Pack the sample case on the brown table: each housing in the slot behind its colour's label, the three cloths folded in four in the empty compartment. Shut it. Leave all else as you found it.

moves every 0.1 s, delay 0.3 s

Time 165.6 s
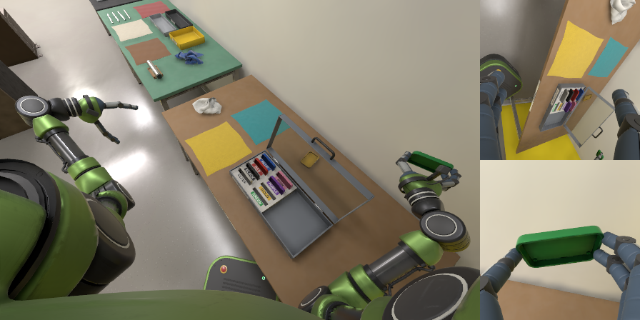C558 R636623323569518570572489431091t500445645i512557646m488549647e546652229 L381637376550584522553451569126t500575645i512426647m488426647e399630296

B504539457
B505544451
B506548446
B507552443
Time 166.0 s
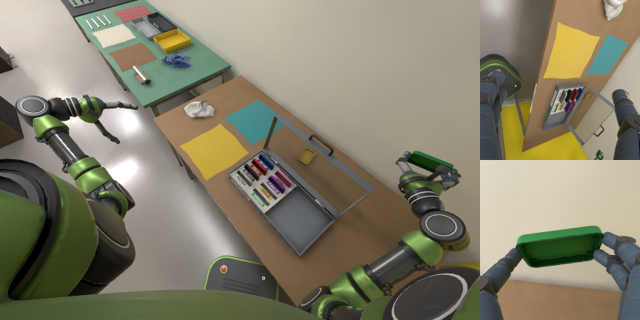C558 R636623323569518570572489431091t500445645i512557646m488549647e545652228 L382637376550584522553451569126t500575645i512426647m488426647e399630297

B508555439
B508558436
B508560433
B509562431
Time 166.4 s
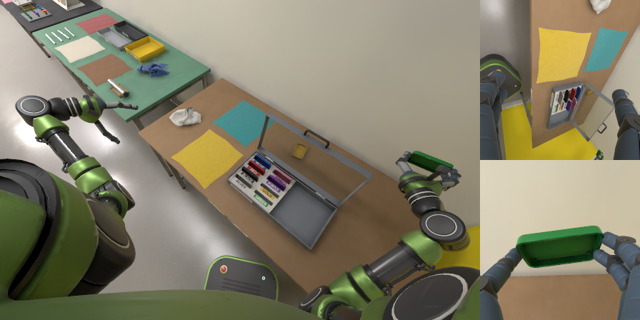C558 R636623323569518570572489431091t500445645i512557646m488549647e547652229 L382637377550584522553451569126t500575645i512426647m488426647e400630295

B509563429
B509564429
B509564429
B509563429
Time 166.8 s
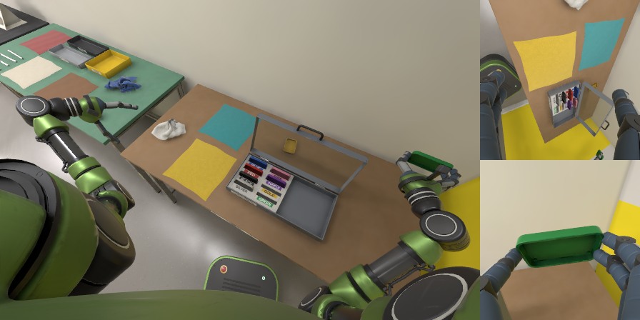C558 R636623323569518570572489431091t500445645i512557646m488549647e545652229 L382637377550584522553451569126t500575645i512426647m488426647e399630298

B509562430
B508561432
B508559434
B508556437
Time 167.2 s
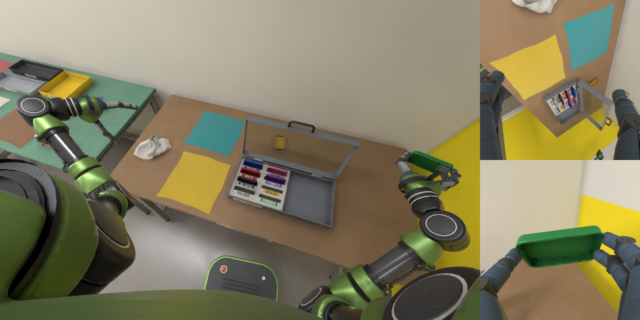C558 R636623323569518570572489431091t500445645i512557646m488549647e548652229 L382637377550584522553451569126t500575645i512426647m488426647e401630295

B507553441
B506550445
B505546449
B505541454
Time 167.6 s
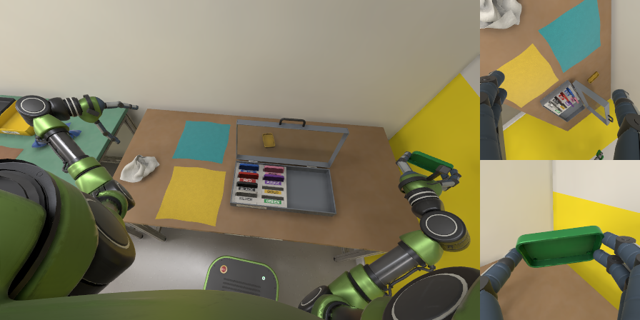C558 R636623323569518570572489431091t500445645i512557646m488549647e546652229 L382637376550584522553451569126t500575645i512426647m488426647e400630297

B504536460
B503531466
B503526471
B502520477
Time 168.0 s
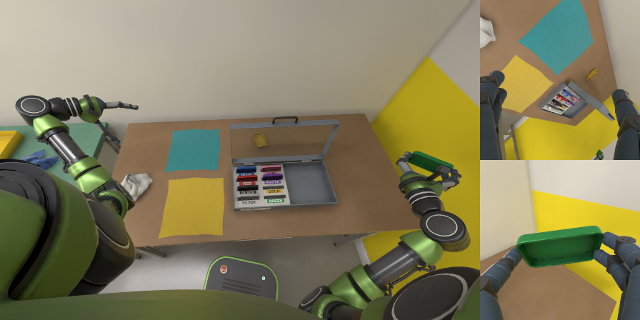C558 R637623323569518570572489431091t500445645i512557646m488549647e549652229 L382637376550584521553451569126t500575645i512426647m488426647e402630294

B501514484
B501508491
hold
R502500498
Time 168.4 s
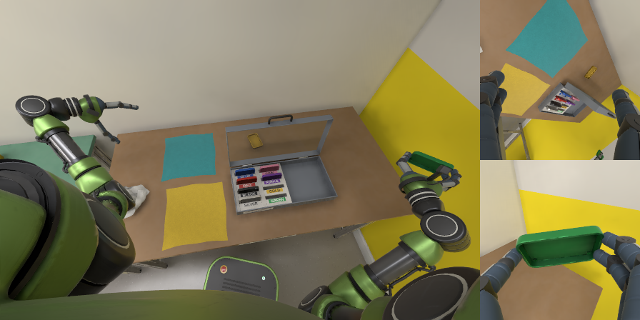C558 R637623323569518570572489431091t500445645i512557646m488549647e549652228 L382637376550584521553451569126t500575645i512426647m488426647e402630294

hold
hold
hold
L503500501501502500500t500499500i500501500m500501500
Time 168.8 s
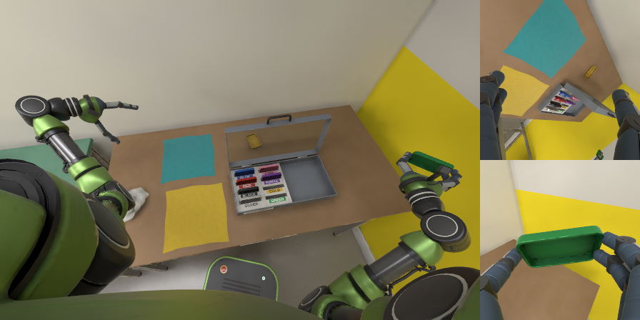C558 R636623323569518570572489431091t500445645i512557646m488549647e548652229 L382637376550584522553451569126t500575645i512426647m488426647e401630294

L509501504503504501500
L516502507504506502500t500496501i500503501m500503501
L521502509506508502500t500499500i500501500m500501500
L525502512507511502500
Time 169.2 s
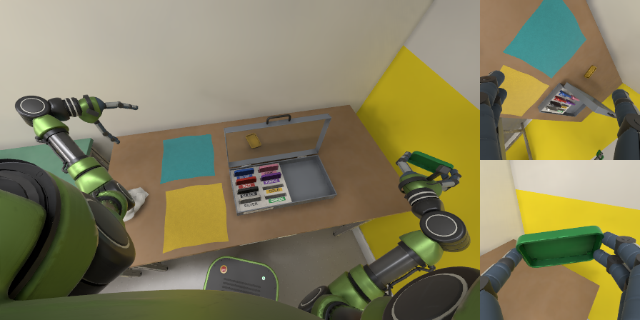C558 R636623323569518570572489431091t500445645i512557646m488549647e548652229 L382637376550584522553450569126t500575645i512426647m488426647e401630294

L529503514509513502500
L533504516510514503500
L536505517511515503500
L538505518512516503500t500496501i500503501m500503501
